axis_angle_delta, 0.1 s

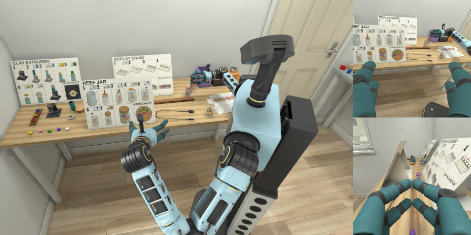R 421 -531 1024, 86 50 -11, 50 -86 -3, 0, tips 18 -7 130, 19 6 130, -19 8 131, -19 -8 130. L 411 175 1218, 26 -89 -38, -94 -32 10, 112, tips 19 66 131, 19 -66 131, -19 -66 131, -19 66 131. Base. Camera 149 661 1771, 22 -70 -68, -95 -32 3

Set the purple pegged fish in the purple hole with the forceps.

right position: -0.1 0.1 0.6; rotation: 0.55 -0.79 0.28 0.1; thumb: 0.0 0.7 -0.4; index: 0.0 -1.0 -0.5; middle: 0.0 -1.2 -0.5; ring: 0.0 1.1 -0.5
left position: 0.0 0.0 0.0
base: 0.0 0.0 0.0
